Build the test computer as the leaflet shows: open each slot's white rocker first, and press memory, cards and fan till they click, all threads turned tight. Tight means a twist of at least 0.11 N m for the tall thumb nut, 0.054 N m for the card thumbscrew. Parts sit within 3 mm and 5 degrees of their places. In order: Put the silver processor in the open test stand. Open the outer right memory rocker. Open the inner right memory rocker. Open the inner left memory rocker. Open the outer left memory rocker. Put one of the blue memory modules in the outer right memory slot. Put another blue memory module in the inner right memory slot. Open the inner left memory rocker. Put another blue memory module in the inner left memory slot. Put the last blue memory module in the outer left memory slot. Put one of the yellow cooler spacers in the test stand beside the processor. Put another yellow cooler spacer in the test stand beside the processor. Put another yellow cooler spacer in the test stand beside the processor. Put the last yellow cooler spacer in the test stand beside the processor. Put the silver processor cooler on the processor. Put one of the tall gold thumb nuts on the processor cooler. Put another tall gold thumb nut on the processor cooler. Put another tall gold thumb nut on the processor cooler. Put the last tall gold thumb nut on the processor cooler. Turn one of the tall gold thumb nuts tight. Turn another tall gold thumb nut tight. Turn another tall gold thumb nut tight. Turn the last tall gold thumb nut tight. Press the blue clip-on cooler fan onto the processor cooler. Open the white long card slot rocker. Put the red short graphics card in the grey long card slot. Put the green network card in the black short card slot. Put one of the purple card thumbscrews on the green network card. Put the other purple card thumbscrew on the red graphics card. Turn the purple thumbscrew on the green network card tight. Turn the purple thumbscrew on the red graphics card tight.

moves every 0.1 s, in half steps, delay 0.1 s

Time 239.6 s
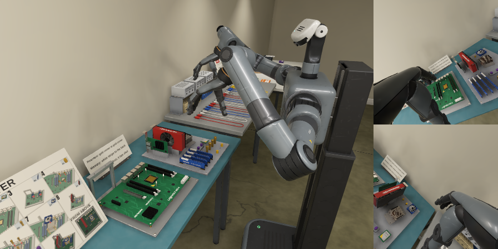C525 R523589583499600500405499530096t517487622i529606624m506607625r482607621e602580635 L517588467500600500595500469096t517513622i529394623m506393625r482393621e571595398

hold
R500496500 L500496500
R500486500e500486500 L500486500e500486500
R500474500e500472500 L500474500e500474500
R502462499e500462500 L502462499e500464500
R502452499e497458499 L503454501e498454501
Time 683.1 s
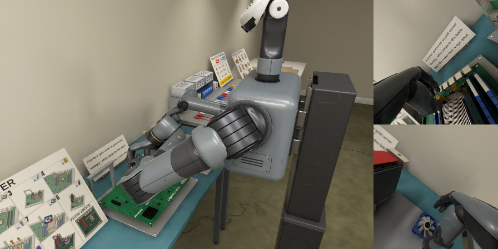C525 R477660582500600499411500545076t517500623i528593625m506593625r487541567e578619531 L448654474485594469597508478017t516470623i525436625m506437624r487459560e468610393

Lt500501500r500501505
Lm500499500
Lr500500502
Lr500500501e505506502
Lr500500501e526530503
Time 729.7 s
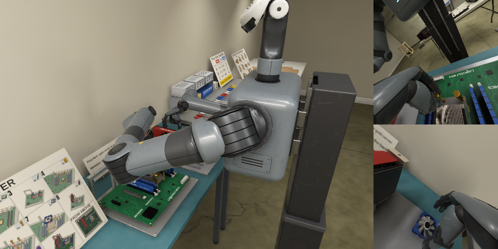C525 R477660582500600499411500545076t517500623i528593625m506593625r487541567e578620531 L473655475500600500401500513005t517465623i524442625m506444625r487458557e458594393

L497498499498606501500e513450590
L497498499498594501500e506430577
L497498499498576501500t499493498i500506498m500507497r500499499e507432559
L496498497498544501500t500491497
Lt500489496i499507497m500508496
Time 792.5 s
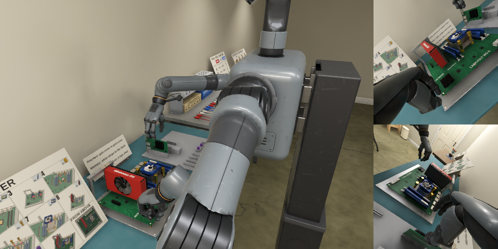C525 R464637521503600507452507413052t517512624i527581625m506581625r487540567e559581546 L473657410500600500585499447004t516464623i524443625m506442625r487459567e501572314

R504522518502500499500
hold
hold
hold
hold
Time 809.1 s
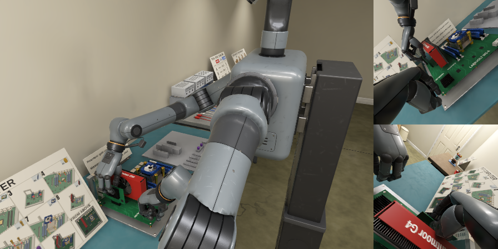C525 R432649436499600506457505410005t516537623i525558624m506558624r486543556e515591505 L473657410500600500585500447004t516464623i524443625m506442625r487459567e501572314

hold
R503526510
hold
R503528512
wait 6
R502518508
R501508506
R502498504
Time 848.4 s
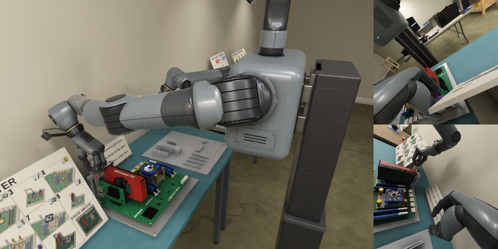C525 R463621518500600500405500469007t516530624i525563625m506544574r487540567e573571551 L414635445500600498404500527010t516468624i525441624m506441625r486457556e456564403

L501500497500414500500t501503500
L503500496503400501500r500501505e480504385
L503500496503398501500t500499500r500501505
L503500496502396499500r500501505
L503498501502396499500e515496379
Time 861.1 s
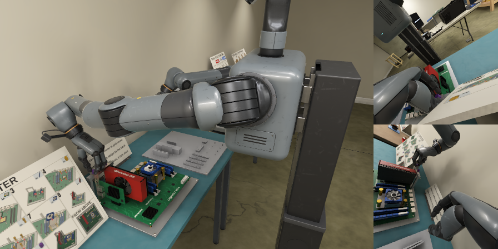C525 R463621519500600500405500469007t516530624i525563625m506544574r487540567e573571551 L414635445500600499401500516013t518468624i525439625m506438625r487459558e456565401

L500500496500398500500t500501500r500501505
L503500496502398499500r500500504
L504500498503396501500t500499500e509500373
L503498501503396501500
L504500500502398499500r500500501
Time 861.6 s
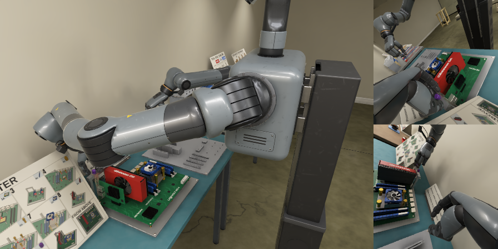C525 R463621518500600500405500469007t516530624i525563625m506544574r487540567e573571551 L414636445499600498429498430019t517471624i525436625m506435625r487460566e454566371

L502500499503404501500e522476413
L502500499503414501500
L503500501503422501500
L504500503503426501500e520496459
L504500503503428501500e527534464
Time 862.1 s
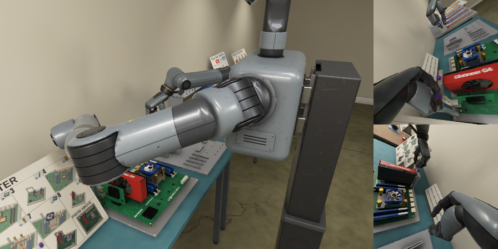C525 R463621518500600500405500469007t516530624i525563625m506544574r487540567e573571551 L414636444500600497507497400019t517471624i525436625m506435625r487460567e459560350

L504500503501424502500e534574474
L501502502501412502500e534588492
L498500501501404502500
L498498501502412504500
L499500503500428504500
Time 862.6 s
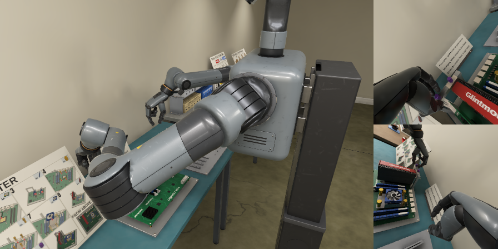C525 R463621518500600500405500469007t516530624i525563625m506544574r487540567e573571551 L415636445501600499575498434019t517471624i525436625m506435625r487460567e467576346

L499502503499460503500
L498500501498486501500
hold
hold
hold
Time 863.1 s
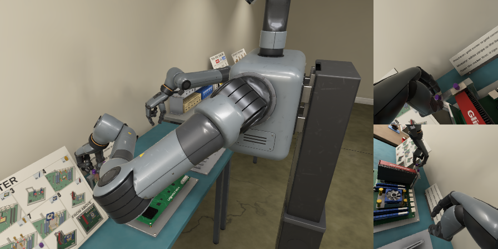C525 R463621518500600500405500469007t516530624i525563625m506544574r487540567e573571551 L414636445500600499593499463019t517471624i525436625m506435625r487460567e467583350

Li500501500m500501500
L503502501t500495500i499505500m500506500
L503502501
L503504501500502500500t500495500i499506500m500506500
L500502500500504500500t500495500i499506500m500506500
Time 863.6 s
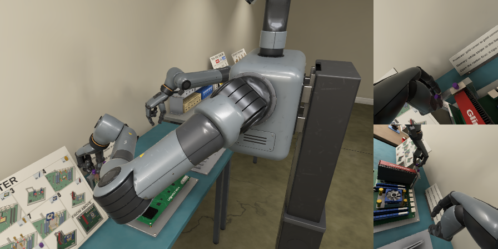C525 R463621518500600500405500469007t516530624i525563625m506544574r487540567e573571551 L415636446500600499593499463010t517467624i525440625m506440625r487460567e468583351

L500502500500506500500t500495500i499506500m500503500
L502500499500510500500t500499500i500503500m500502499
L502500499500518500500t500494498i500503499m500504498r500500499
L501502497500530500500t501488495i500506497m500507496r500500497
L501502497500558500500t501484494i499508496m500509496
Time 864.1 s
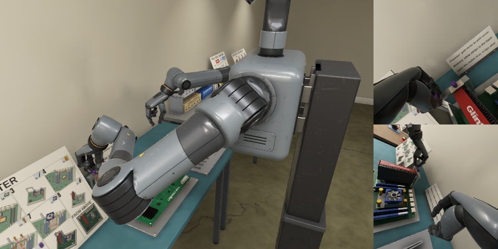C525 R463621518500600500405500469007t516530624i525563625m506544574r487540567e573571551 L415637446500600498588499452005t517464624i524444625m506443625r487460566e468582349

L501500497499586498500m500508496r500500497
L501500497501590497500t501486495r500500497e476426487
L499500498502582499500r500500497
L499500498500578500500r500500497
L498500496499576498500
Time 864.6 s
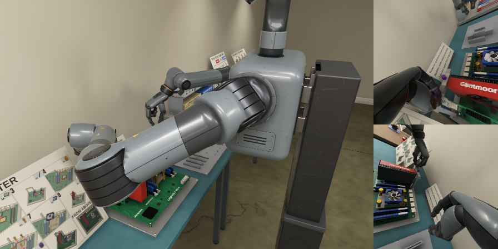C525 R463621518500600500405500469007t516530624i525563625m506544574r487540567e573571551 L415637445500600498532498405003t517463623i524445624m506443624r487460561e463568346

L497500499499576498500r500499497
L497500499499584498500
L497498499499596498500
L497498499501602497500r500499499
L498498501501604497500
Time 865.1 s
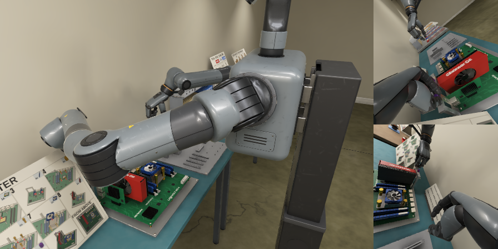C525 R463621518500600500405500469007t516530624i525563625m506544574r487540567e573571551 L414637444500600498453498412003t518463623i524444624m506443624r487459558e457567358

L498498501500604500500e480494619
L501498502498604501500
L501498502498604501500e497484626
L499498503497602499500
L501498502496594500500
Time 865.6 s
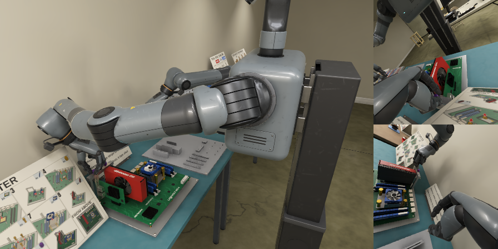C525 R463621518500600500405500469007t516530624i525563625m506544574r487540567e573571551 L414637444500600500401500489003t518463623i524444624m506443624r487458557e454566389

L501496502496582502500
L501496502498554501500
hold
hold
Lt499487496m500507497r500499499
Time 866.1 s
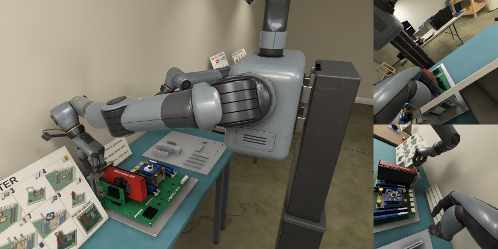C525 R463621518500600500405500469007t516530624i525563625m506544574r487540567e573571551 L413636445500600499407500537003t518463623i524444624m506444624r487458557e457565405

Lt499491497i500505499m500505498
hold
Lt499494498i500503499m500504499
Lt500498499i500501499m500501499
L503498501500496500500t500501500i500499500m500499500
L503498501500492500500t500501500i500499500
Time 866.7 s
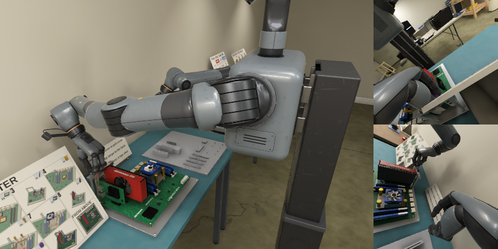C525 R463621518500600500405500469007t516530624i525563625m506544574r487540567e573571551 L413636445500600499407500537005t518465623i524444625m506443625r486457556e457565405

L502496499500490500500t500501500i500498500m500498500
L502498499500482500500t500502500i500497500m500497500
L500498500500466500500t500505500i501493500m500494500r500501503e493494481
L499500498500436500500t500506500r500502506
L501500497500410500500t499504500r500503507
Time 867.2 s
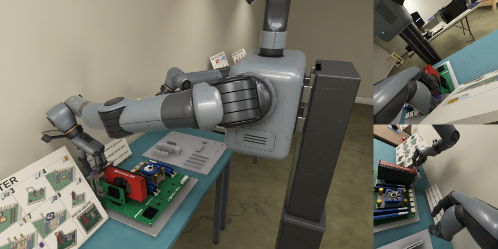C525 R463621519500600500405500469007t516530624i525563625m506544574r487540567e573571551 L414636445499600498401500515015t517469624i525438625m506438625r487458558e456565402

L502500495502398499500t499501500r500501506e484510385
L500498496503396501500r500500504
L501498497503396501500r500500503
L504500500502398499500e517496380
L504500500502398499500
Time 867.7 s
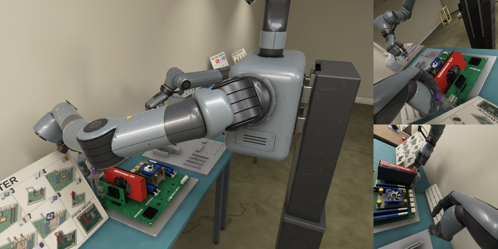C525 R463621518500600500405500469007t516530624i525563625m506544574r487540567e573571551 L414636444499600498430498428019t517471624i525435625m506436625r487460566e454567373

L503500501503400501500
L500500500503408501500
L502500499503418501500
L503500501501424502500
L504500503501426502500e522520467
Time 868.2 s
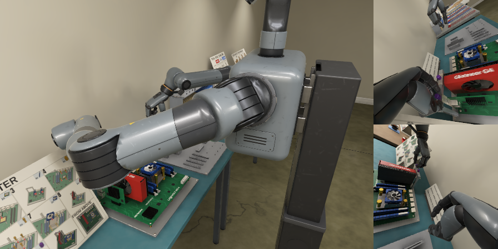C525 R463621518500600500405500469007t516530624i525563625m506544574r487540567e573571551 L414636444501600497510497400019t517471624i525435625m506436625r487460566e460562350

L503500505503426501500e533564473
L501500502502416504500e538588486
L500500500502406504500
L498500501502408504500
L497500504499422503500
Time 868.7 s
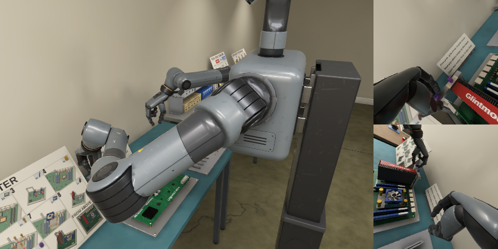C525 R463621518500600500405500469007t516530624i525563625m506544574r487540567e573571551 L415636445501600499577499436019t516471624i525435625m506436625r487460566e467577346

L497500504499450503500
L500500500499480503500
hold
hold
L500500500
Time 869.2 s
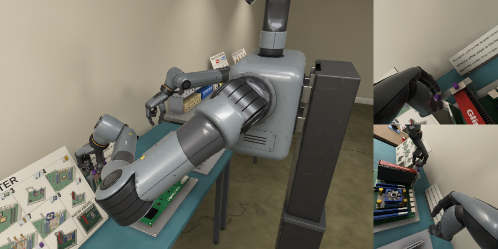C525 R463621518500600500405500469007t516530624i525563625m506544574r487540567e573571551 L415636445500600499593500463019t517471624i525435625m506436625r487460566e468584350

hold
Lt500495500i500505500m500505500
L501500502i499506500m500506500
L500502500t500495500i499506500m500506500
L500502500500502500500t500495500i499506500m500506500
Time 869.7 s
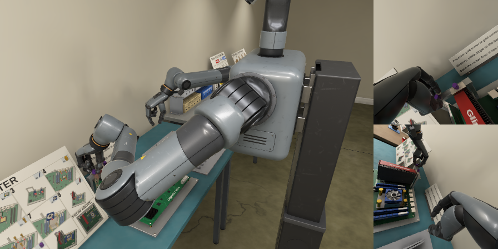C525 R463621518500600500405500469007t516530624i525563625m506544574r487540567e573571551 L415636446500600499593500462011t517467624i525440625m506440625r487460566e468584351

L502502499500506500500t500496500i499506500m500506500
L500502500500508500500t500501500i499507500m500501500
L500502500499512498500t501495499i500503499m500504498
L502502499499518498500t501488496i500505497m500506496r500500498
L502502499500536500500t502482494i500507496m500508496r500500497
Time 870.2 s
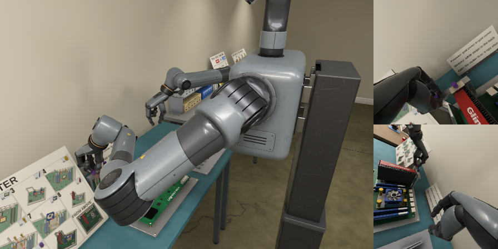C525 R463621518500600500405500469007t516530624i525563625m506544574r487540567e573571551 L414637446500600498589499455005t517466624i524445626m506444625r487460566e468583350

L504502498500568500500t501488496i500506497m500506497
L502500499500588500500r500500497e483436475
L501500497501588497500t501488496i499507497m500507497r500500497
L499500498501582497500t501486495i499508497m500508496
L499500498499578498500r500500497
